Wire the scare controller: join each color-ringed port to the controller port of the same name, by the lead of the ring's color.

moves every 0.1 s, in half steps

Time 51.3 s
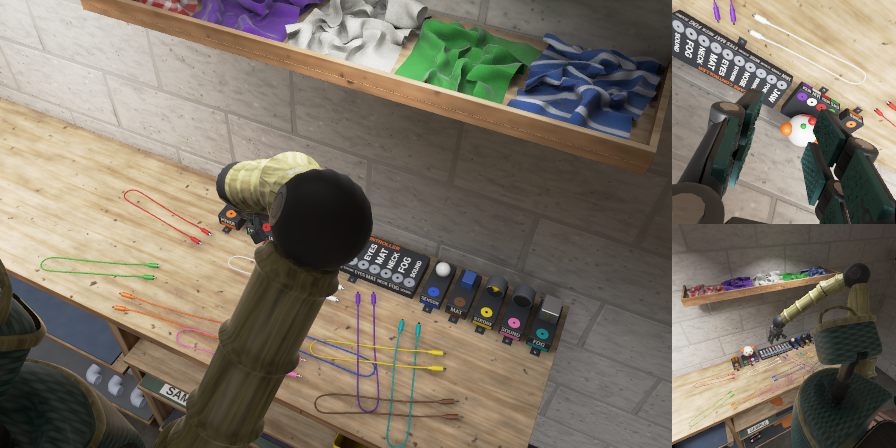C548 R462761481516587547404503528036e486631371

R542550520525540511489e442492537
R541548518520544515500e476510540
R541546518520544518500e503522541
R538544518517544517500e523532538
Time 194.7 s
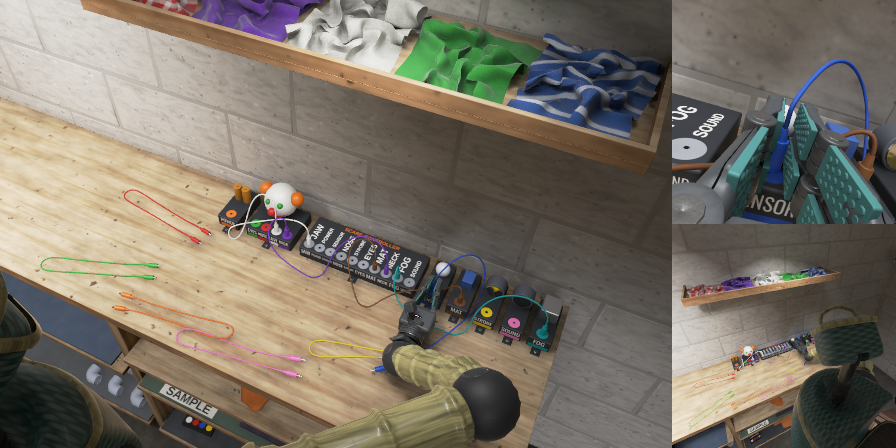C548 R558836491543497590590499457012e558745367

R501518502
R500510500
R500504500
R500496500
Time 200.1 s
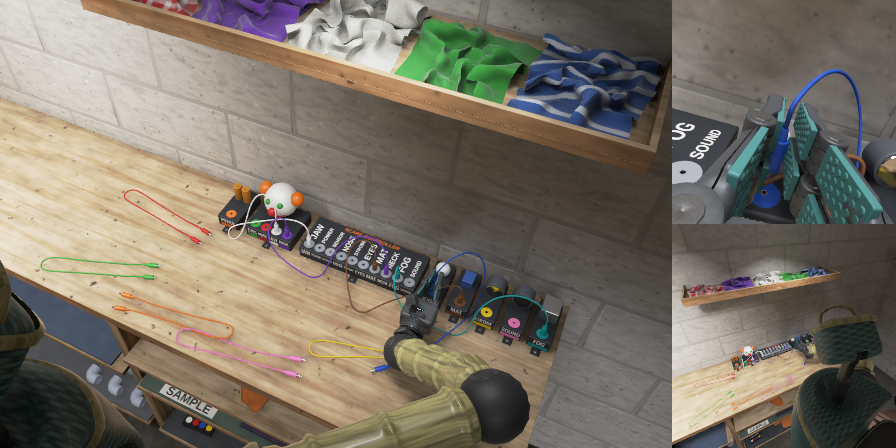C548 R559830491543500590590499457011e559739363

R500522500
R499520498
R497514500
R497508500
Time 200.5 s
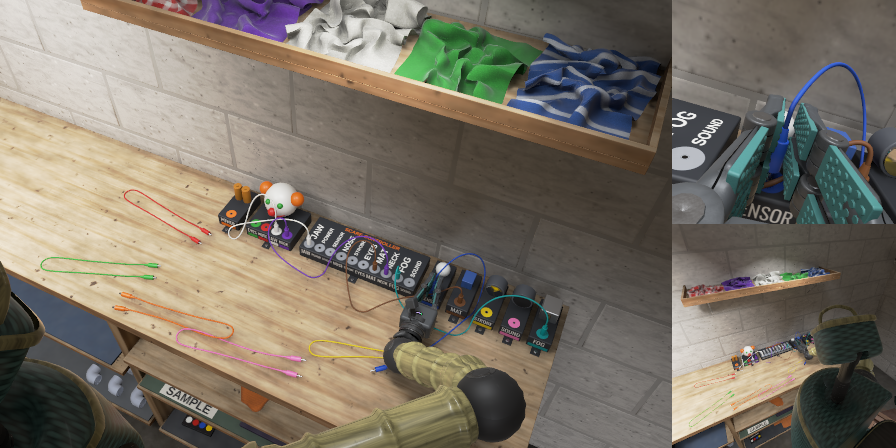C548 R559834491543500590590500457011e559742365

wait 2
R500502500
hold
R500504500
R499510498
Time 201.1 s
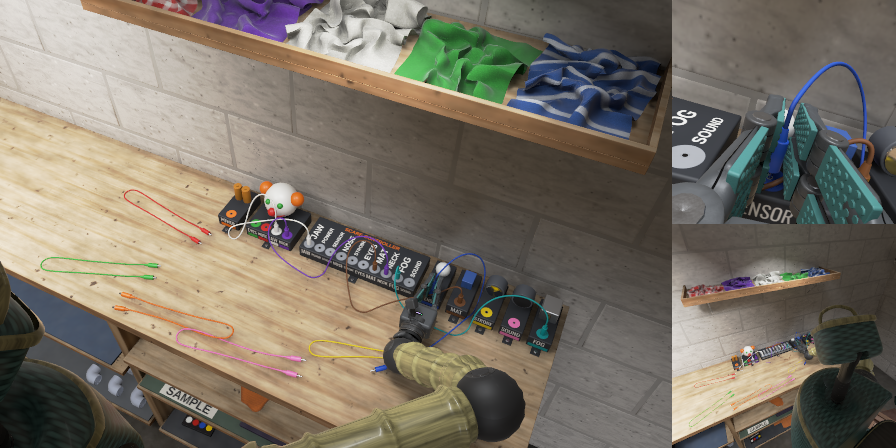C548 R559834491543500590590500457011e559742365

R499516498
R499520498
R499522498
R499524498
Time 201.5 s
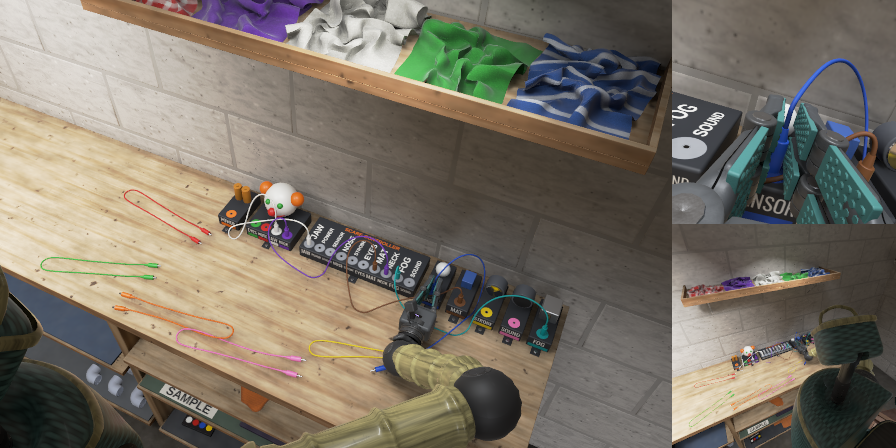C548 R558836491543498590590499457012e558744367

R500522497
hold
hold
R499514498
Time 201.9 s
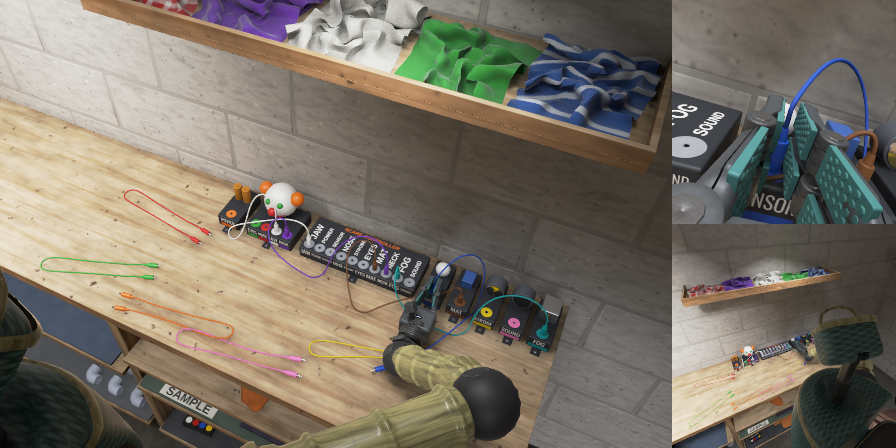C548 R558836491543497590590500457011e558745367

R499506498
R499500498
R499496498
R499494498
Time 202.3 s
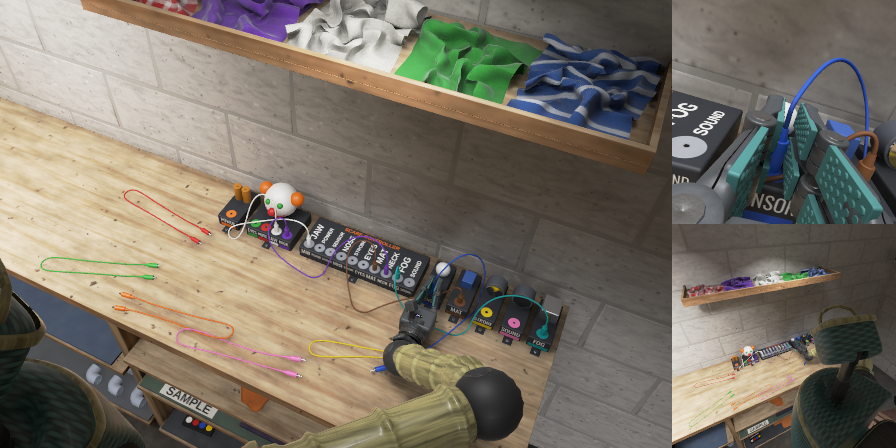C548 R559836491543499590590500457012e558743366

hold
hold
R499494498500500500510
hold
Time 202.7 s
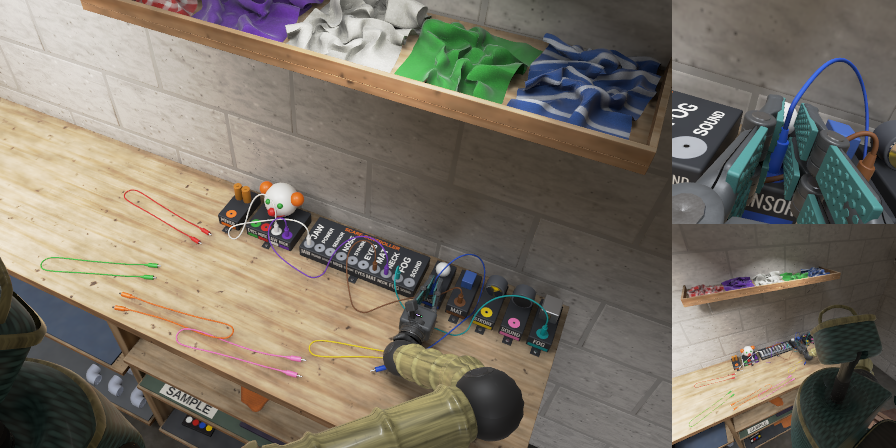C548 R559836491543499590590500457018e558743366

hold
hold
R496500495
R491498486
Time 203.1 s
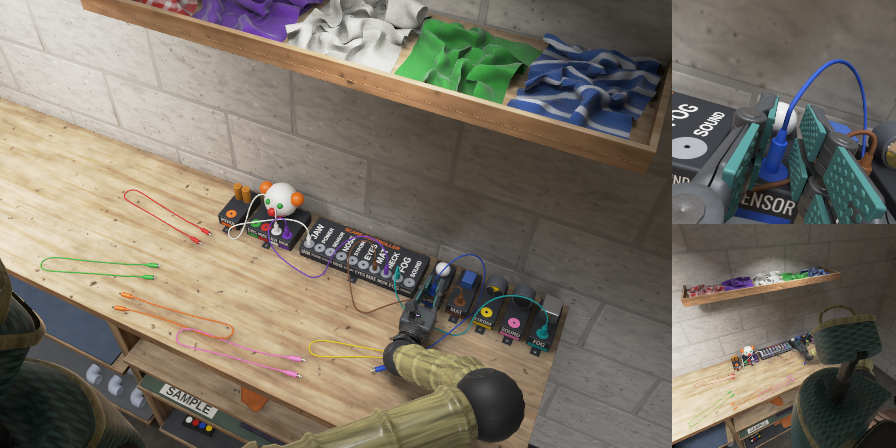C548 R558835490543500590590500457022e559743366

R485492469498500501500
R475484451497500505500
R470472442490500516500
R468454446481502531500
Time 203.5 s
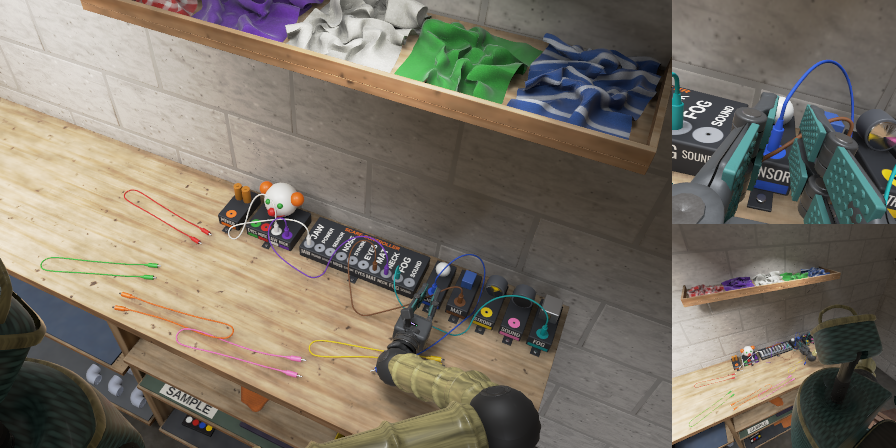C548 R553831480543509590590505456022e562739356

R466448450472504539500
R462454451468504540500
R459464453468506540503e505440431
R457472455467508538500e497434456
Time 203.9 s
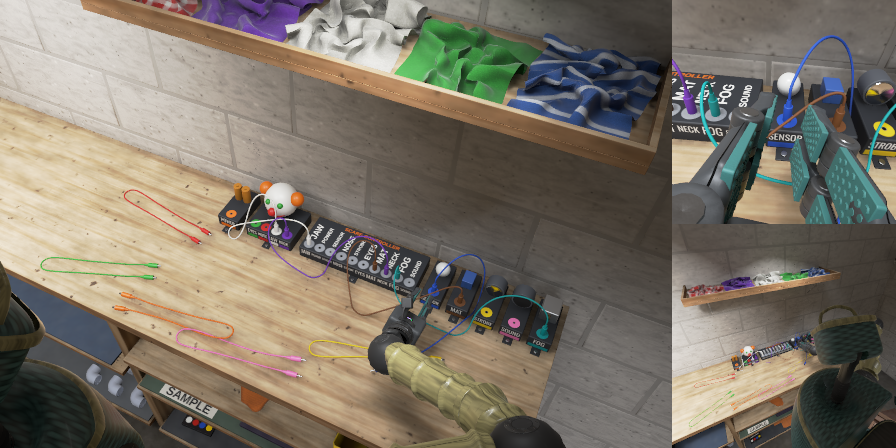C548 R545822469539541582584520450025e565726337

R460478458464510535500
R460484461463514533500
R460490461463516533500
R461496462461518532500
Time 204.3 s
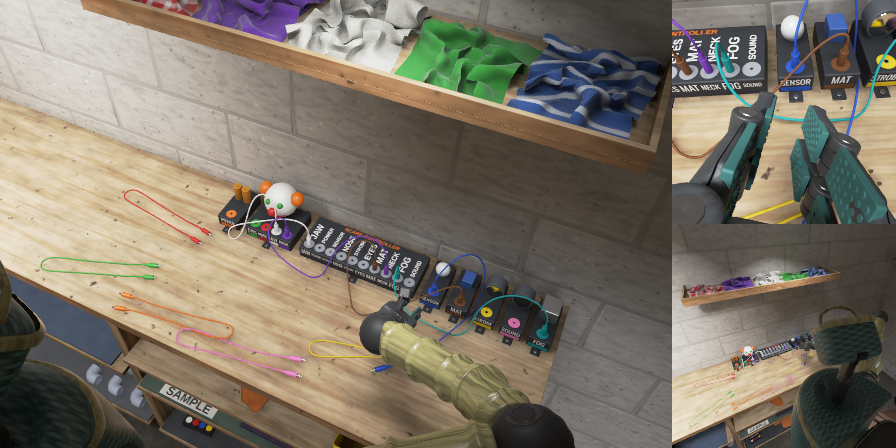C548 R537819459533570563572524436025e562711335

R462500464461520532500
R461502465460522530500
R461506465462524529500
R462510467463524528500
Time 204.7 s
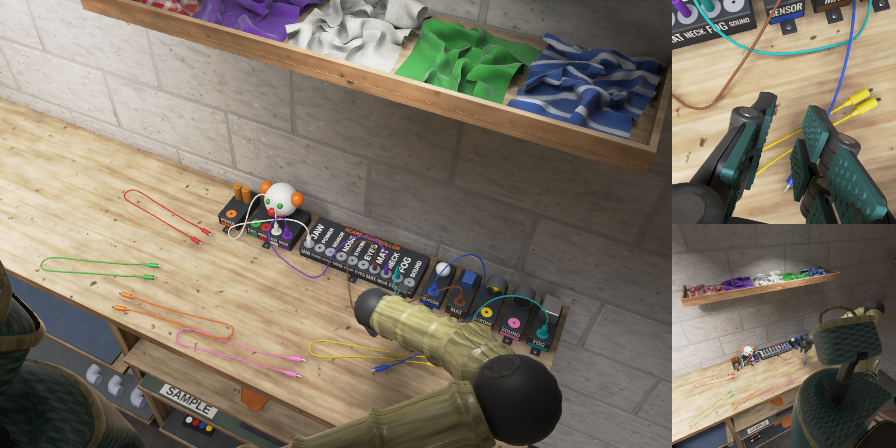C548 R528821451523590536556518419025e556694344

R463518468463524528500
R465526470465526529500
R468532474468526527500
R476534481472524523500
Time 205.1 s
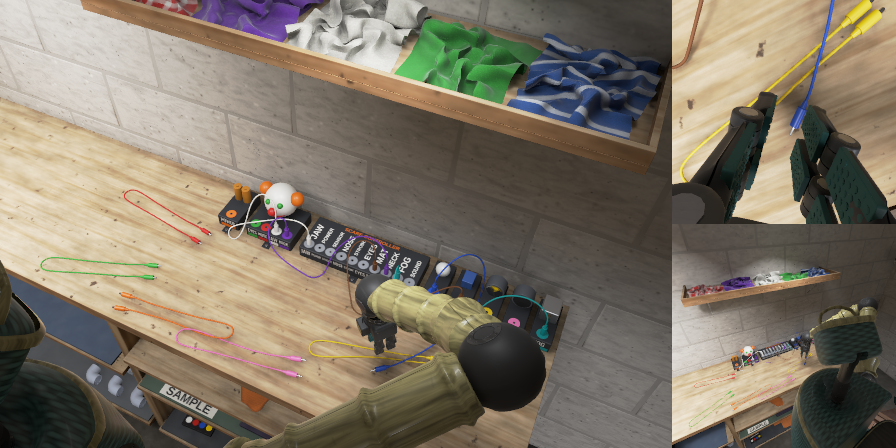C548 R521827444508599509537506407025e551690354

R484532487480520519500
R491524495487514513500
R496512498494506508500
R497504500497502503500
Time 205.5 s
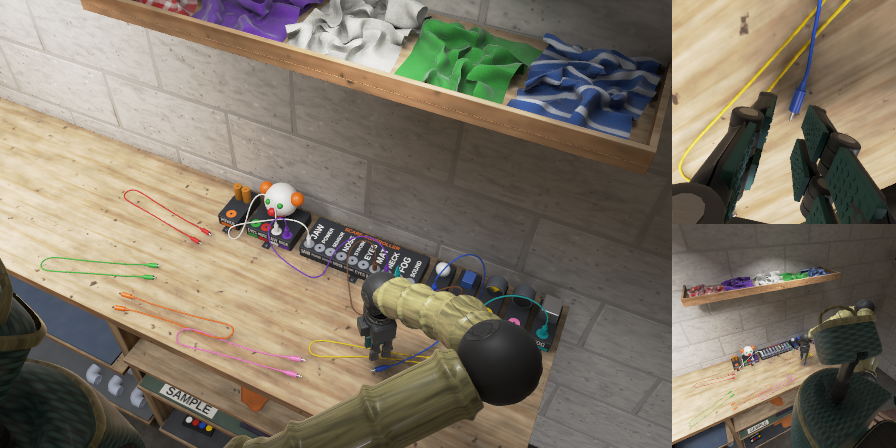C548 R520831443500600500528500404025e552694358

hold
hold
hold
R506508498
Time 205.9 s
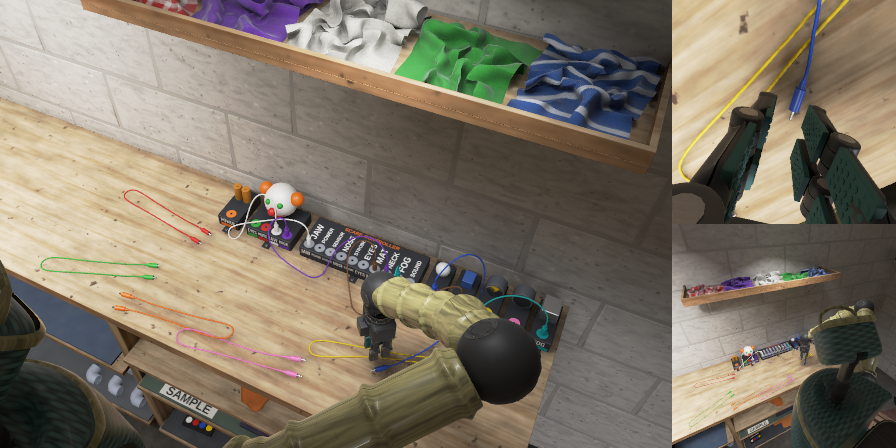C548 R519831443500600500528500404025e552694358

R513520497
R525538495
R533552493500502500500
R529560494
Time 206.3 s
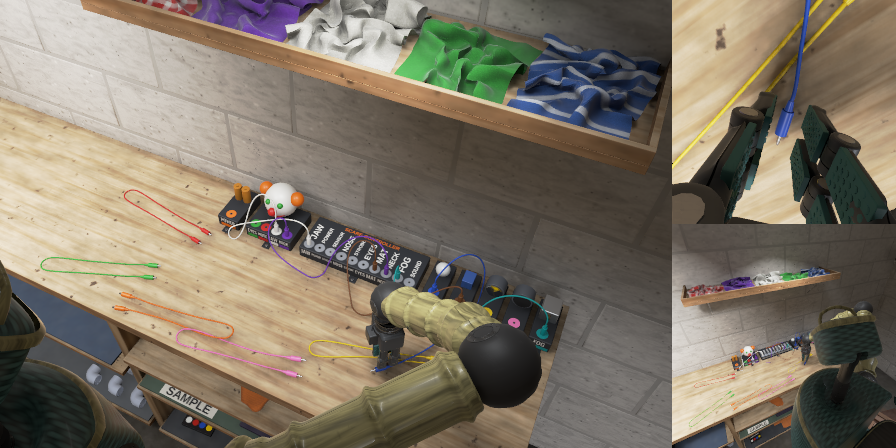C548 R526842442500600500527500404025e554701360

R517560496
R507546499
R500528500
R500512500
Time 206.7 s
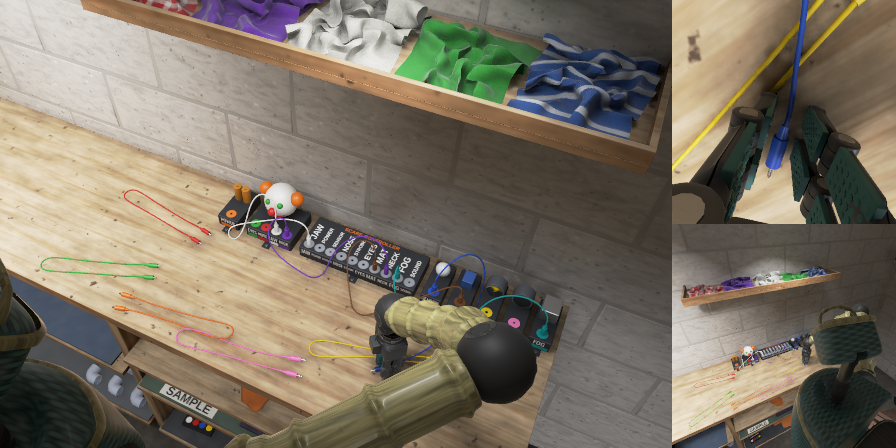C548 R527849442500600500528500404025e554704363

hold
R499506498500500500476
hold
hold
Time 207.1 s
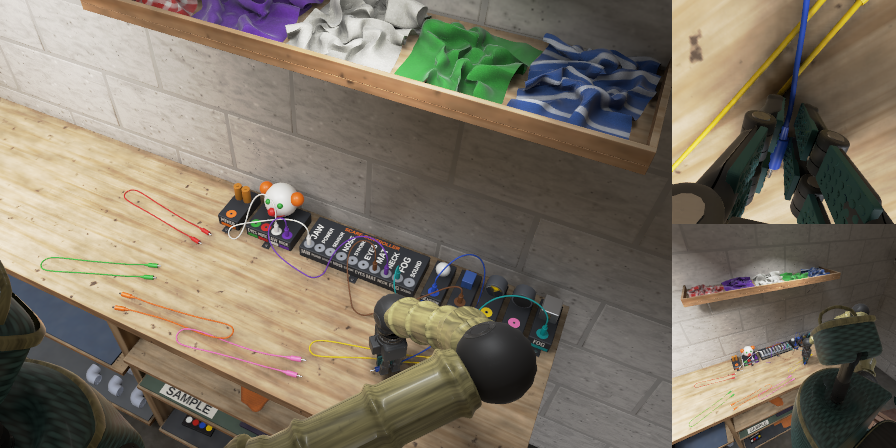C548 R527849442500600501528501404012e554704363

R500504497
hold
hold
R500492497
R500478497
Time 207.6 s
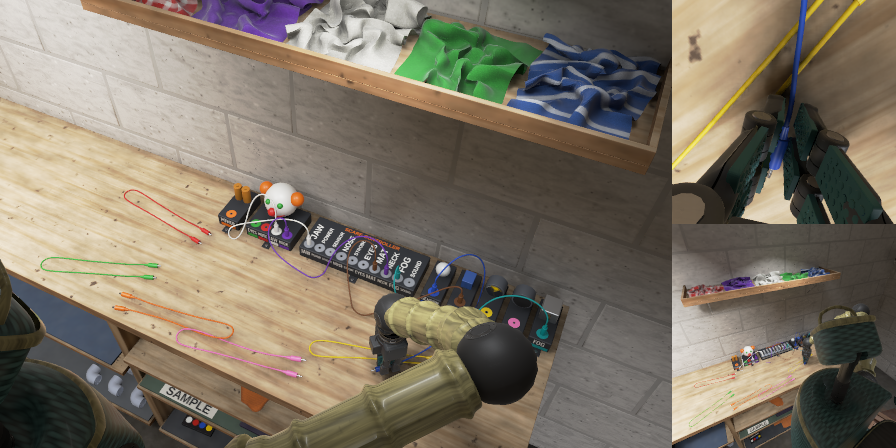C548 R527848442500600501528500404012e554704363

R498454501503496500500
R495430504507490496500
R489412515516480492500
R483402527525472490500e503462441
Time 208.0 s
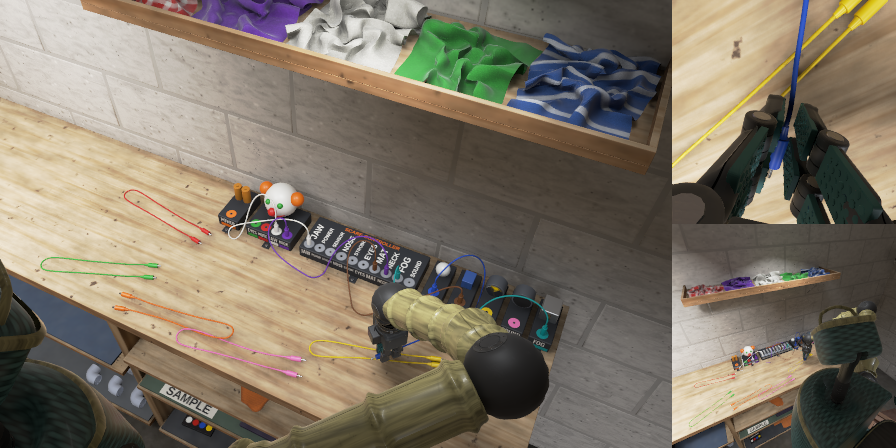C548 R526832444504599510538508408012e554697354

R475406542528468487500e499466454
R468416552531468485500
R461428566532472479500
R455436574532474476500
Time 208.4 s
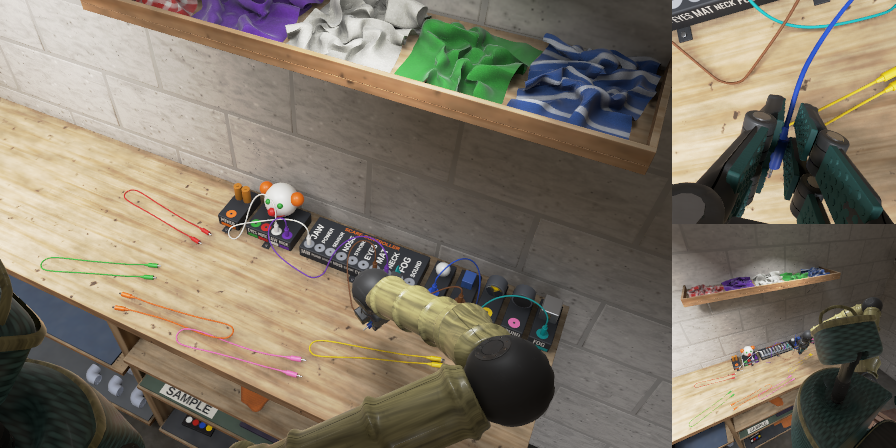C548 R519815457512593535560521423012e553689349

R452446581532474473500
R451456585533476470500
R452466589533478468500
R451472592533480468500
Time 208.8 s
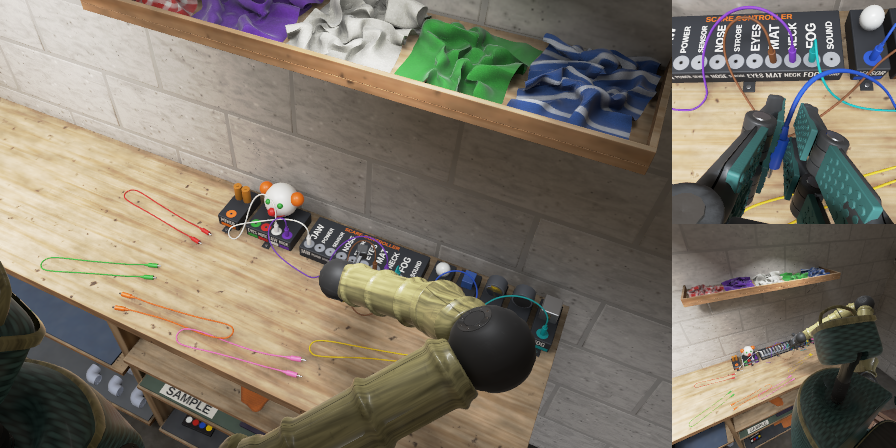C548 R508806475523578558577522440012e549688360

R450480593533482465500
R451486595535484464500
R454494595536486465500
R457502595534488466500
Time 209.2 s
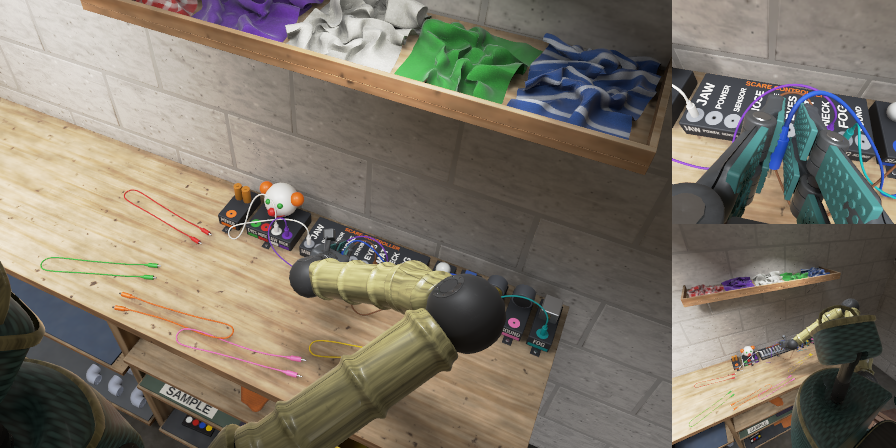C548 R498803496532554578588513454012e544696379

R458510597536492465500
R462520599537494467500
R471534594540498470500e444586611
R480544586541502471500
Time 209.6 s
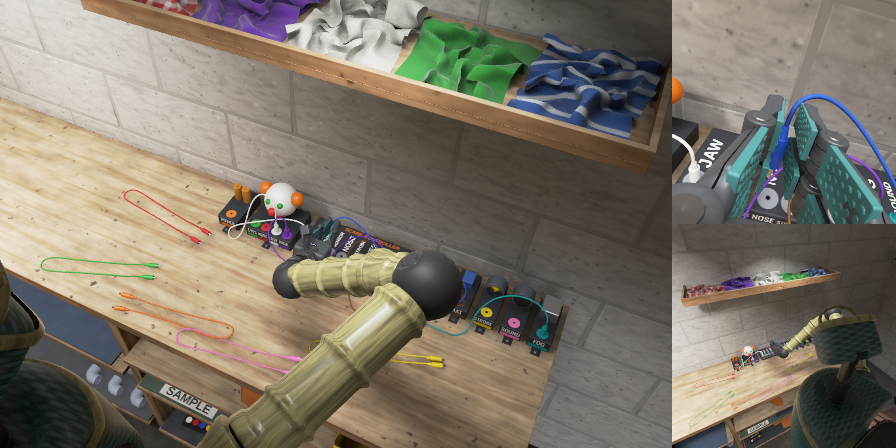C548 R491807517539521590591503459012e533710402

R491562567538504474500
R500576547530504480500
R505580525517504489500
R502574506506502495500
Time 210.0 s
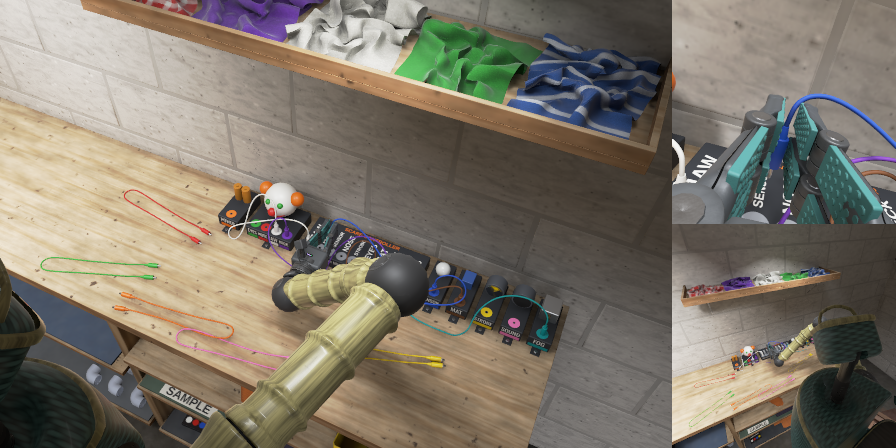C548 R490825526543500591591500457012e522734418

R499552493
R497530487e492516506
R497512490
hold
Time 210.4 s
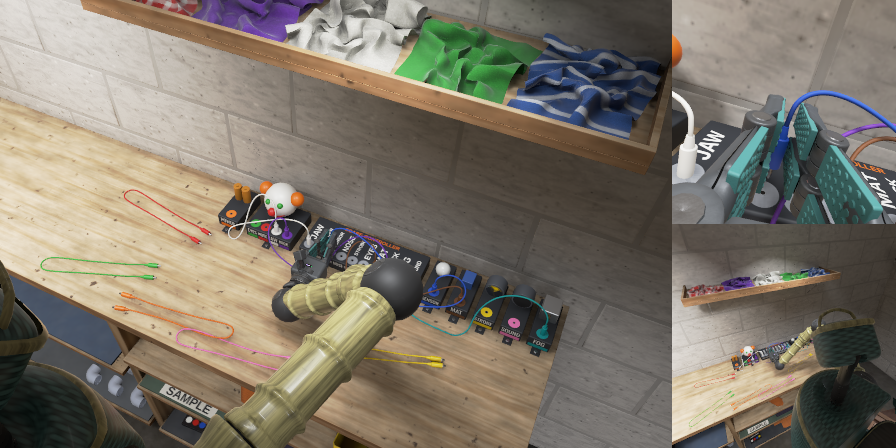C548 R490829524542500591591500458012e521737419

hold
R500502500
hold
hold
hold
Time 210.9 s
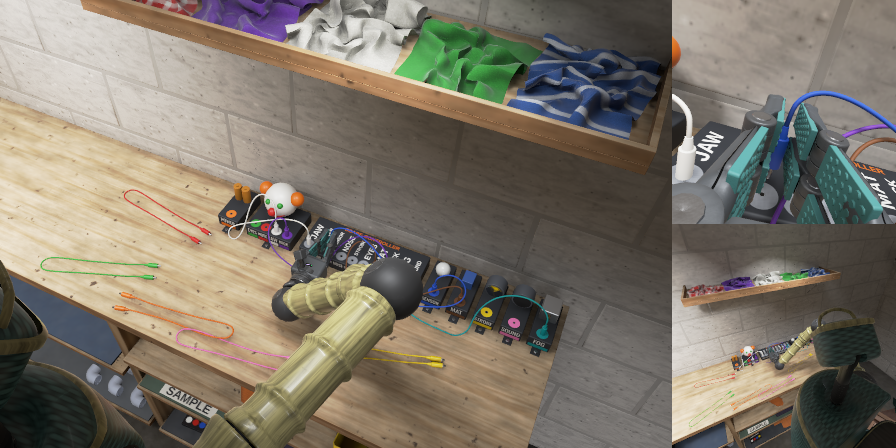C548 R490829525543500590590500457012e521736419

R499506498
R499514498
R497522500
R497524500
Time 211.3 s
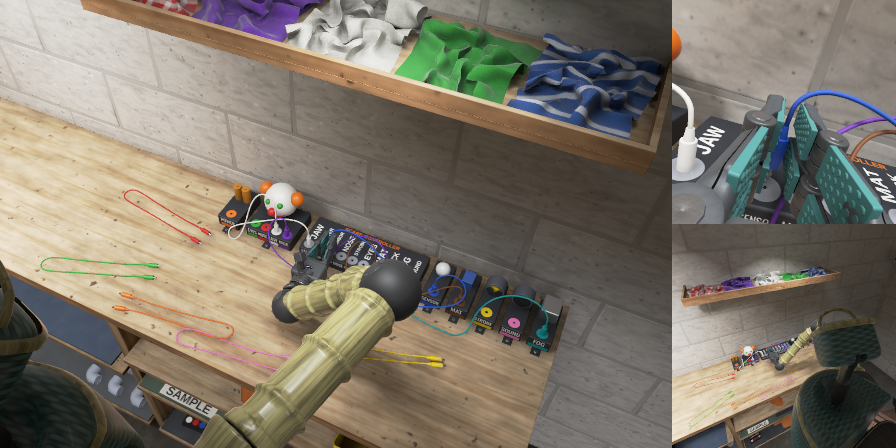C548 R490831525543500590590500457012e521739419

R499522498
R500514500
R500514500
hold
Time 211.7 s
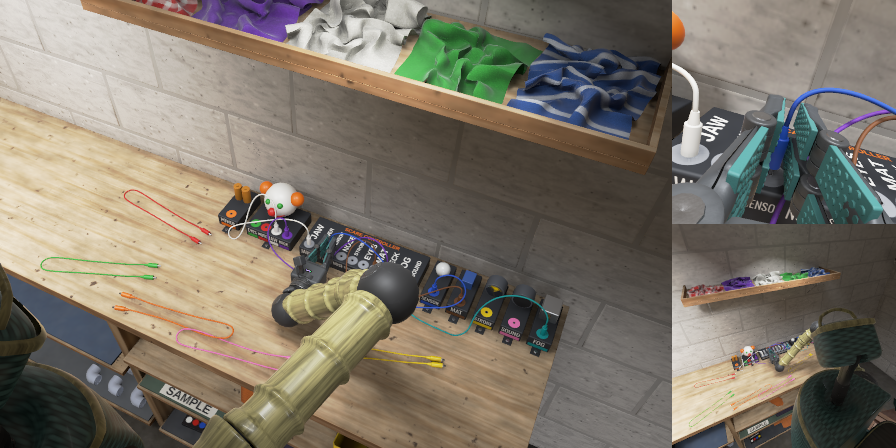C548 R489834524543499590590500457012e520741420

hold
hold
R501508502
R501514502
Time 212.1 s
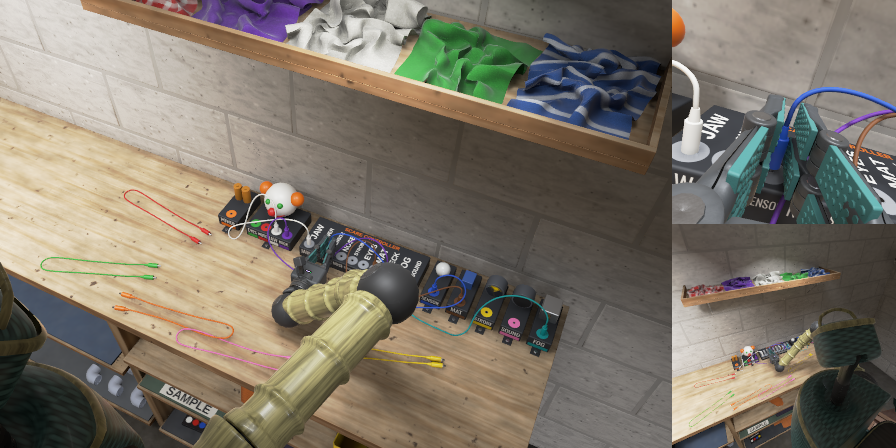C548 R489835524543499590590500457012e520742420

R501518502
R501524502498500501500
R501528502
R501530502
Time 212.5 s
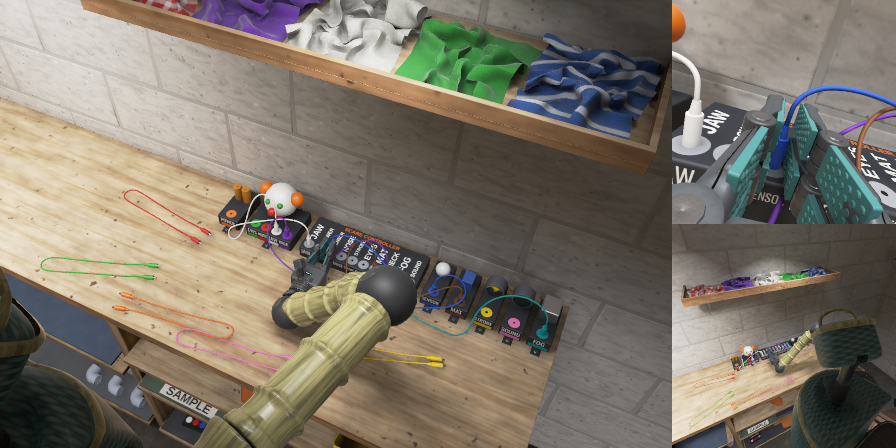C548 R489837524543498590590500457012e520744421

R501524502
hold
hold
R503518503
R503510503
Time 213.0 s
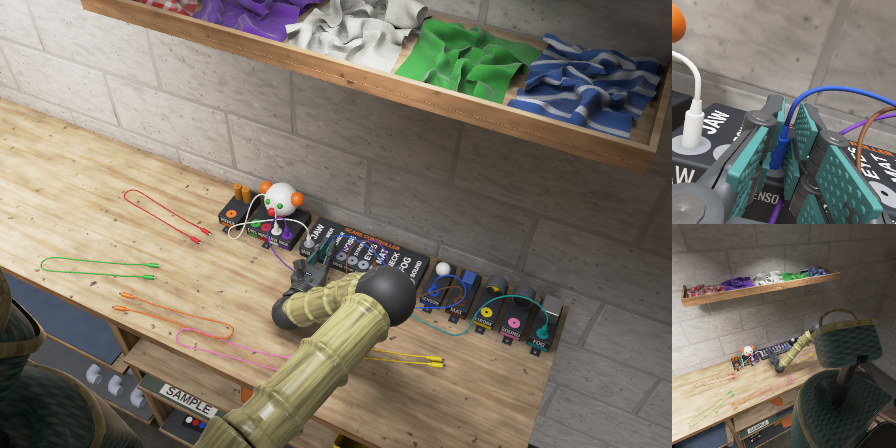C548 R489837524543498590590500457012e519744421

R503502503
R501496502
R501496502
hold
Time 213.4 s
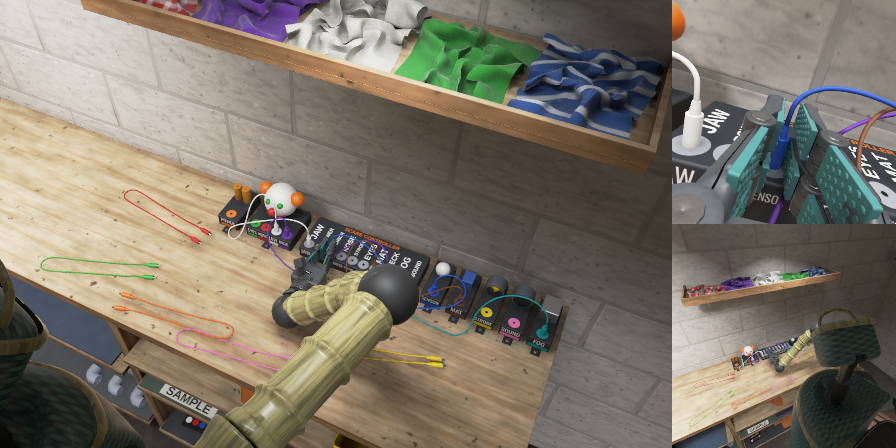C548 R489836524543500591591500457012e520743420

hold
R501496502500500500510
hold
hold
hold
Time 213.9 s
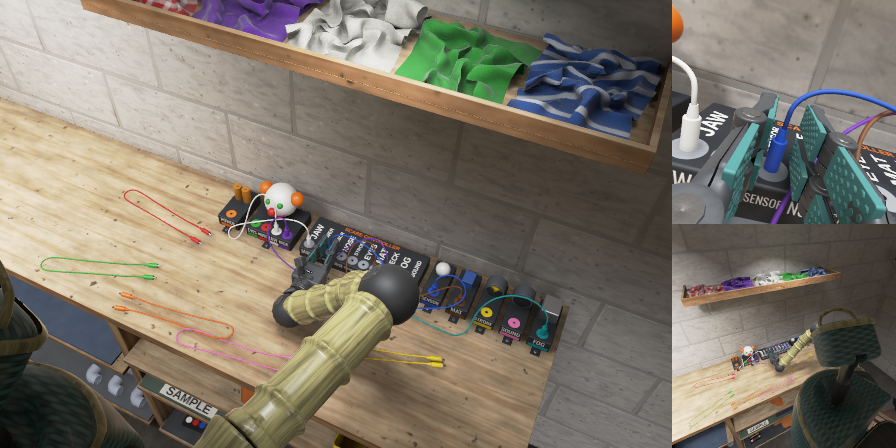C548 R490836524543500590590500457022e520742420

R495500494
R492498484
R485492469496500498500
R473482452489498499500e508462491
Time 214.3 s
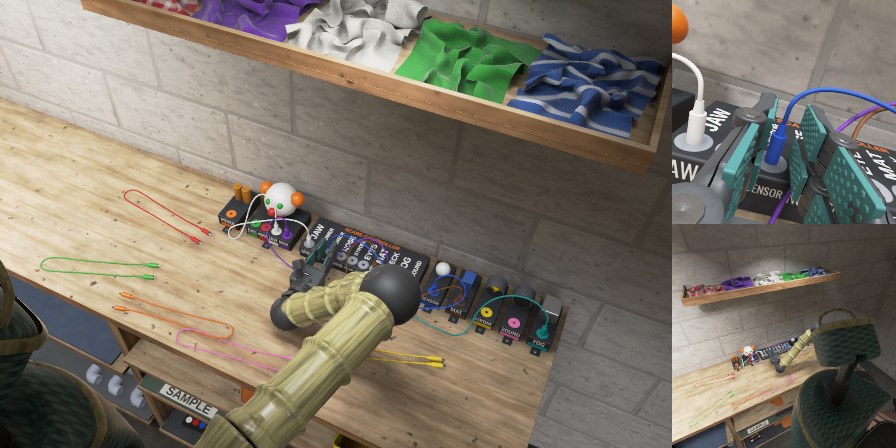C548 R487835519542502591591499458022e522738419

R463468452476496499500
R456452466461492496500
R443446482452488495500
R431452492448486496500
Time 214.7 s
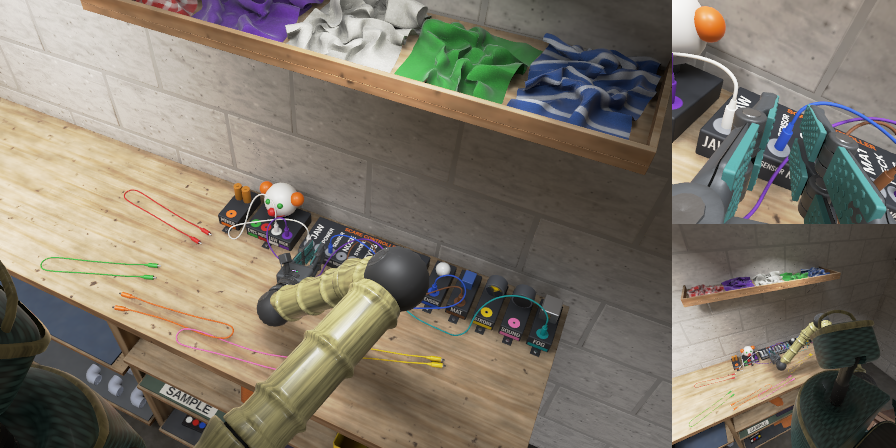C548 R479827513537524590593487465022e522722416

R422460502448484496500
R411466511449482495500e434390521
R403472518450480492500
R398476524451478491500
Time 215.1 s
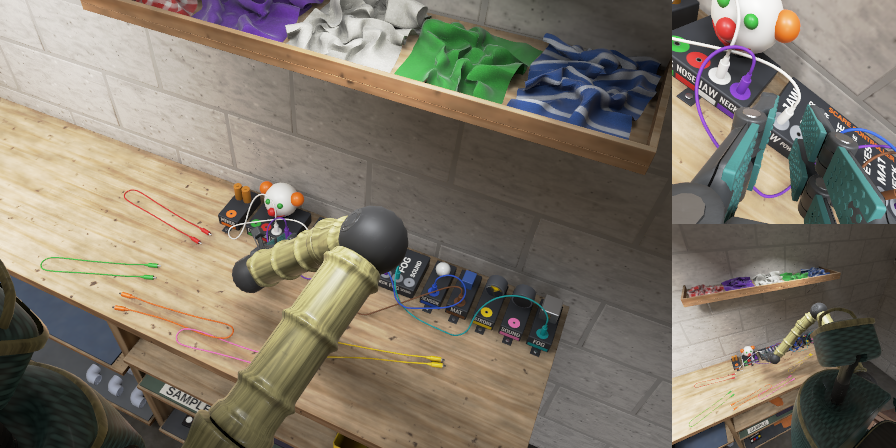C548 R460819514528554579595472485022e509699420

R395484527453476490503
R396486531454474489500
R400492533457474489500
R406496534461476491500
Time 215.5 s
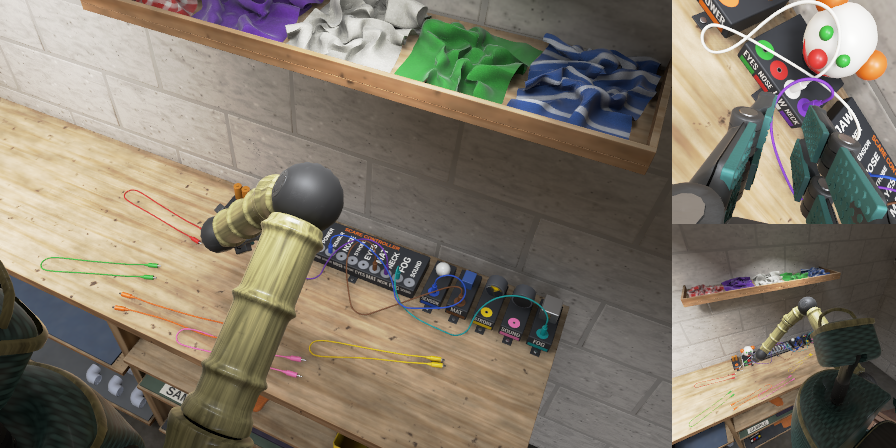C548 R438817521520576561592464514025e481683427

R411502537464476491500e398488530
R415506539465476492500e433520532
R417510540465476492500e465550536
R418516545462474495500e486582543
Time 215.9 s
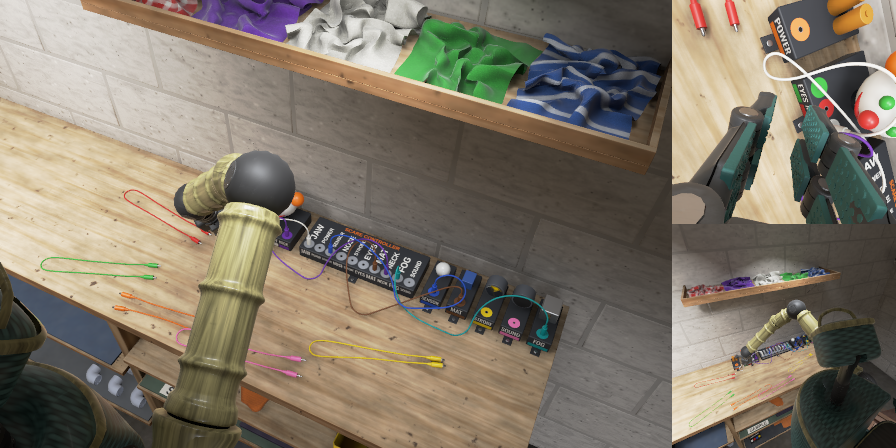C548 R419818529517589542585465540025e464686434

R417522550462470498500e487602547
R422530554463468502500
R434534555463466505500
R454538551465468508500
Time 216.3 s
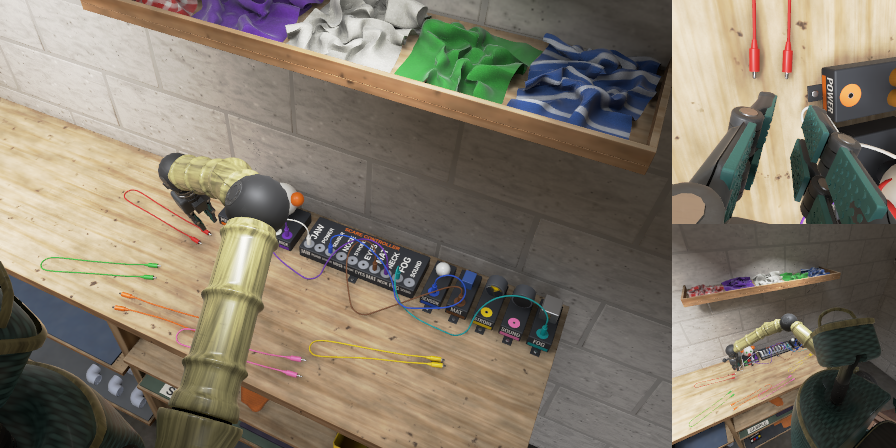C548 R401824541509598517572482567025e459711445

R477538545472470510500
R491530530482478510500
R501520517489486506500
R501508507495492504500
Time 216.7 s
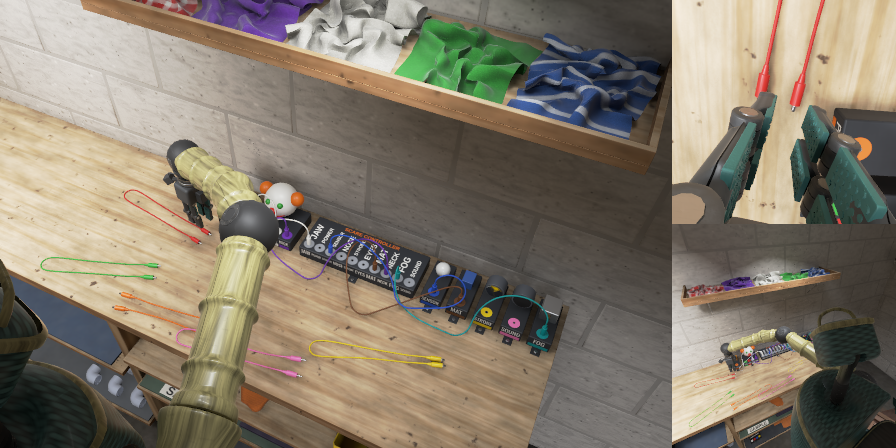C548 R398830548500600500560500580025e453731449

hold
R501500502
hold
hold
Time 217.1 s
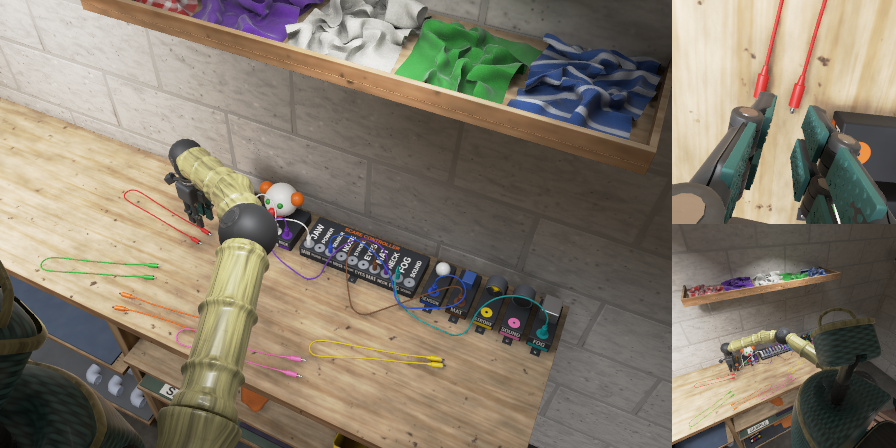C548 R398831548499600500559500581025e453732449

R497506503
R494516508
R487536521500498497500
R481554531500496497500
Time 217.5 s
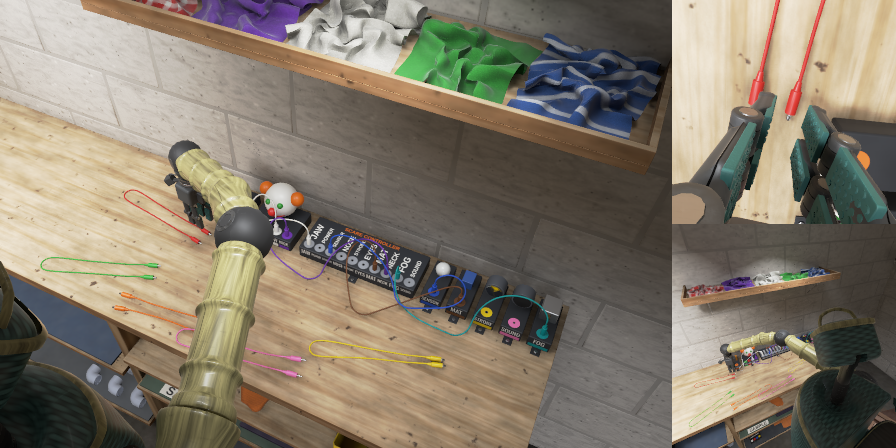C548 R397834551500600500559500581025e449737450

R479568528
R487568521
R493554511
R498536504
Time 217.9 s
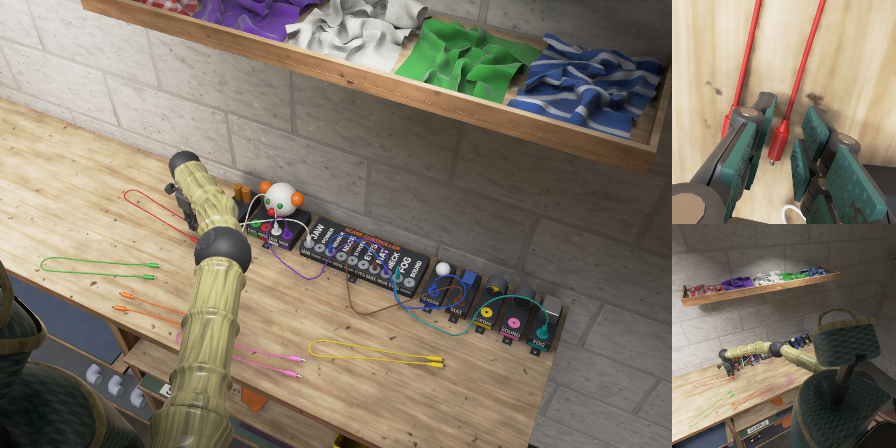C548 R394848555500600499558500582025e438752450

R500518500
hold
R500504500502498499475
hold
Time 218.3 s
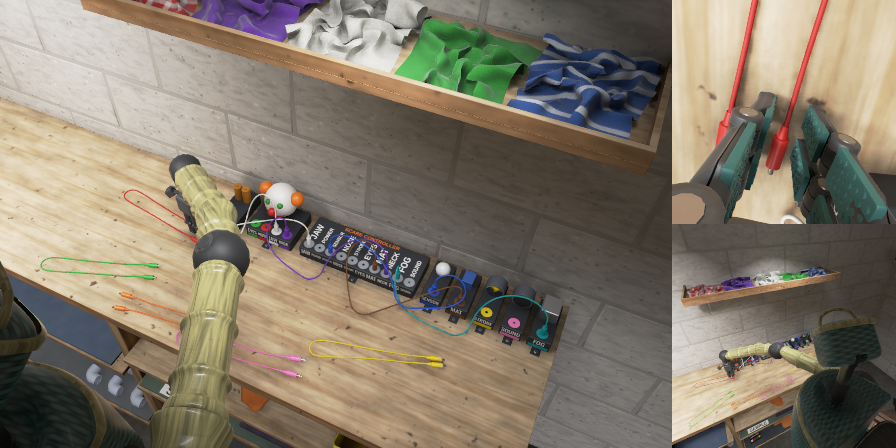C548 R394850556501600500557500582025e437753450

R500504500500500500500
hold
hold
hold
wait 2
